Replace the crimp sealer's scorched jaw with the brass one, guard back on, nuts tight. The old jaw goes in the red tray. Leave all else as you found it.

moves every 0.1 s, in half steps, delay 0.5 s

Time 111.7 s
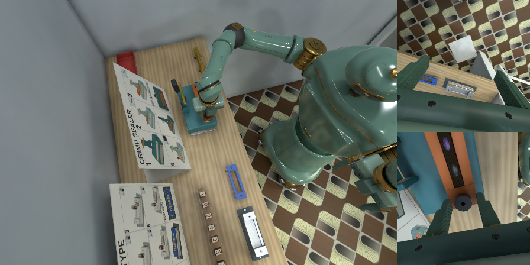C568 R506697349500600500600500503042e532657414 L603653269501600500538500408110e644633221

hold
hold
hold
R503496500
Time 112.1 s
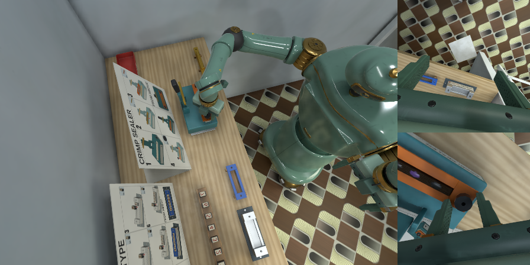C568 R505697349501600500584500445042e531660414 L603653269501600500538500408110e644633221

hold
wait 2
R500498500500500500460
R503498500500500500460
R504498499500500500474
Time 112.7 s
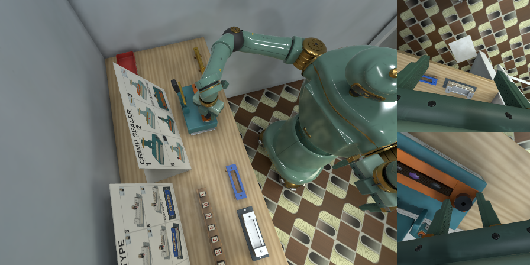C568 R506697349501600500584500445042e531660414 L603653269501600500538500408110e644633221

hold
R504498499500476500500
R504498499500430500500
R504500499500398500500
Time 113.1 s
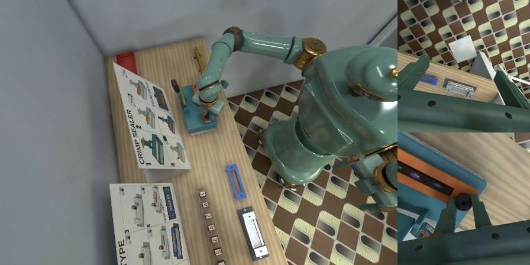C568 R505697349500600500584500445026e531659414 L603653269501600500538500408110e644633221

R504500499500388500500
R504500499500388500500
R504500499500388500500
R504500499501386499500
R506500500501386499500
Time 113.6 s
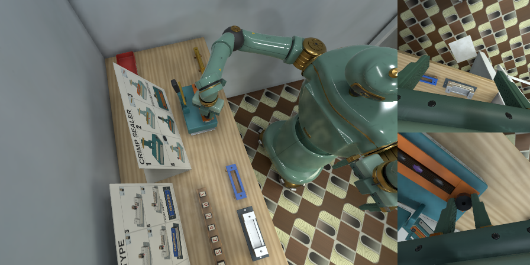C568 R505697349500600500594500466026e531658414 L603653269501600500538500408110e644633221

R506500500501386499500
R506500500501386499500
R506500500501388499500
R506500500501388499500
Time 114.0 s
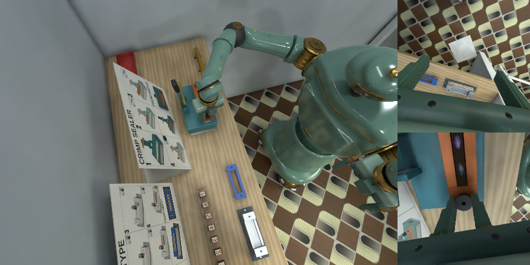C568 R505697349500600500583500556026e532653415 L603653269501600500538500408110e644633221

R506500500501386499500
R506500500501386499500
R506500500501388499500
R506500500501388499500
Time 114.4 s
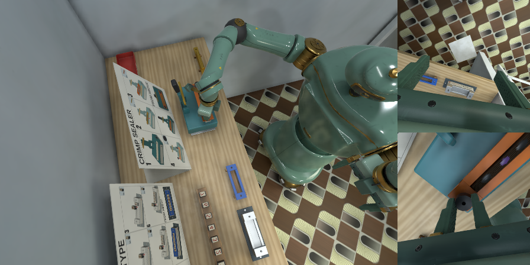C568 R505697349499600500512500599026e533650415 L603653269501600500538500408110e644633221

R506500500501386499500
R506500500503386500500
R504500502503388500500
R504502502501388499500
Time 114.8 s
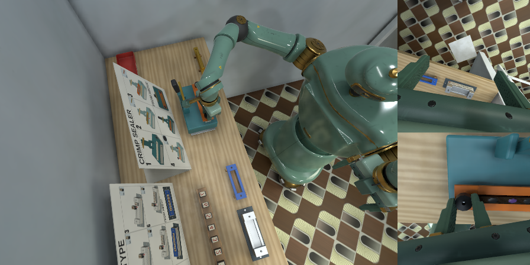C568 R505697349499600499442500581026e534648415 L603653269501600500538500408110e644633221

R504502502501386499500
R504502502501386499500
R504502502501388499500
R504502502501388499500
